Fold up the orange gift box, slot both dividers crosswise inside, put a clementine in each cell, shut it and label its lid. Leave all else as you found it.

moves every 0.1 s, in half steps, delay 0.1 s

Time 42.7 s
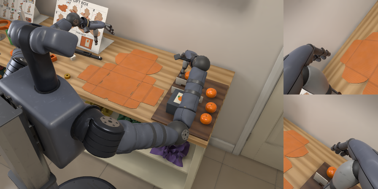C545 R552701510477591535515468593096t515488623i521606624m504606625r487607622l472604602e538702402 L450707577526595517420531448096t515512623i521394624m504394625r487393622l472396602e357692511

R416496586497490482500e481462561
R424496575499492481500e480464553
R435496559500494483500e481468544
R446494549500494483500e482470537
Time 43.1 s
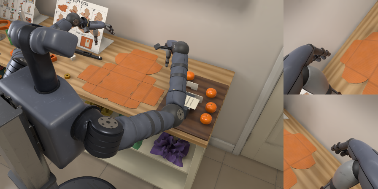C545 R535700529488594531503469595096t515488623i521606624m504606625r487607622l472604602e533693416 L450706577526595517420531448096t515512623i521394624m504394625r487393622l472396602e357692511

R455494539501494485500e484474532
R466496528499496487500e488478524
R476498520501498491500e491486516
R485496512502498495500e494492511
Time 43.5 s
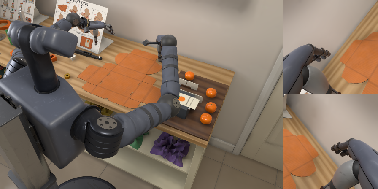C545 R527699537497595530496469595096t515488623i521606624m504606625r487607622l472604602e530687423 L450707577526595516420531448096t515512623i521394624m504394625r487393622l472396602e357692511

R493500505e498496505
hold
R502500499500500500500
hold
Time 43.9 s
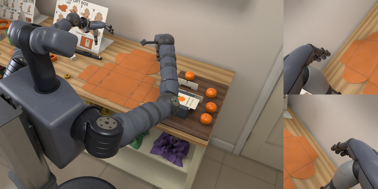C545 R525699538498595531495469595096t515488623i521606624m504606625r487607622l472604602e529686425 L450706577526595517420531448096t515512623i521394624m504394625r487393622l472396602e357692511

hold
R500520500t500508501i500492501m500492500r500492500l500494503 L499518498t500492501i500508501m500508500r500508500l500506503
R498542501t500512501i500488501m500488500r500488500l500491505 L499536498t500489501i500512501m500512500r500512500l500509505
R498552501t500513501i500487500m500488500r500488500 L500542500t500488501i500513501m500512500r500512500
R500548500t500512500i500489500m500488500r500488500l501494503 L501542502t500488500i500511500m500512500r500512500l501506503
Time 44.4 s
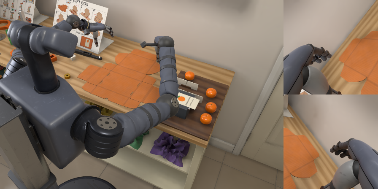C545 R525704538498595531495469595088t515496624i521597626m504599625r488599622l472599605e529688424 L449710576526595517420531448087t515505624i521403626m504401625r488401622l472401605e356693510

R499548498t500512500i500488500m500488500r500488500l501491503 L500542500t500488500i500511500m500512500r500512500l501509503
R499548498t500510500i500494500m500489500r500489500l501489502 L499542498t500489500i500510500m500511500r500511500l500511502
R499550498t500505500i500495500m500495500r500495500l500494501 L497540499t500489500i500504500m500503500r500505500
R498548501t500500499i500499500m500500499r500497500l499497499 L498542501t500499500i500502500m500502500r500502500l500499499
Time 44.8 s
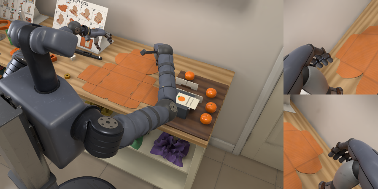C545 R525714538498595531495469595058t515510624i521583625m504584625r488584622l473587610e527694423 L449720577526595516420531448058t515490624i521417626m504416625r488416622l473413610e356696508

R498548501t500508500i500494500m500498500l499498499 L498542501t500494499i500505499m500503499r500501500l500501500
R500548500t500502500i500498500m500498500 L500542500t501481497i500513499m500508499l500502500
R500548500t500508500i500496500m500497500 L500540500t500496500i500502500m500502500r500501500
R498548501t500498500i500501500m500499500 L498542501t500507501i500495501m500499501
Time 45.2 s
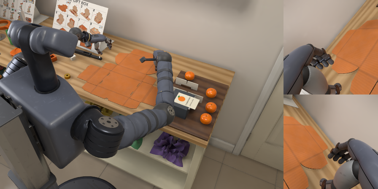C545 R525725538498595531495469595049t515516624i521579625m504581625r488581622l472582609e525699422 L449729577526595516420531448041t515479624i521425625m504421625r488418622l472416609e356699507

R498548501t500497500 L498542501t499512501i500493500
R500548500i500502500 L497542499
R497548499 L499540498m500499500
R499546498 L500538500
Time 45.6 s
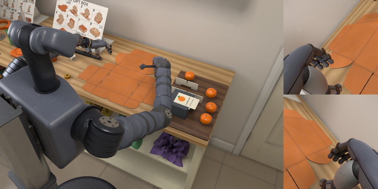C545 R525736538498595531495469595051t515514624i521580625m504580625r488581622l472582609e522702421 L449739577526595516420531448050t515486624i521420625m504420626r488419622l472417609e357703505

R500542500 L500532500
R500536500 L500526500503500501500
R500530500 L500526500
R500526500 L500524500
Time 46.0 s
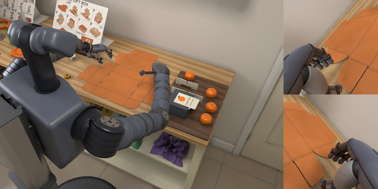C545 R524746538498595531495469595052t515513624i521580625m504580625r488581622l472582609e520705422 L449746577526595517420531448051t515486624i521420625m504420626r488419622l472417609e358705504

R500516500 L499514498
hold
L500502500
hold
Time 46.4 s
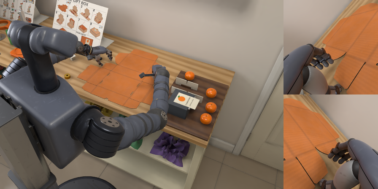C545 R524749538498595531495469595051t515514624i521580625m504580625r488581622l472582609e519706422 L449749577525595517420531448051t515486624i521420625m504420626r488419622l472417609e358707503

R499502498 L499502498t501502501
R495502487 L496502489
R488502475 L488502475
R477502457t500497500 L477502457t501504500
R468502446e523534444 L468502444
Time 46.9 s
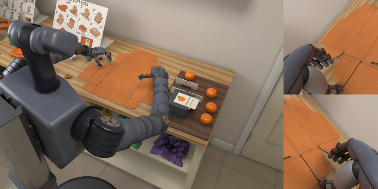C545 R522749534498595531495469595050t515515624i521580625m504580625r488581622l472582609e520708419 L447749573525595518420531448049t515484625i521420625m504420626r488419622l472417609e356706502

R463502437 L461502438t501505500
R460502436t500496501 L460502436
R460502436t501496501 L459502434t500505500
R459502434 L459502434
